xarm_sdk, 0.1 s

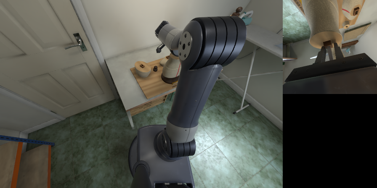R 593 -99 262, 31 -64 -70, 90 44 0, 29. Base. Camera 10 154 664, 53 0 -85, 0 -100 0
arm.set_servo_cartesian([593.4, -98.9, 261.8, -179.9, 45.2, 116.0])
arm.set_gripper_position(225)
base.move(0.0, 0.0, 0.0)

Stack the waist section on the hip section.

arm.set_servo_cartesian([593.6, -98.9, 263.5, -179.9, 45.2, 116.1])
arm.set_gripper_position(358)
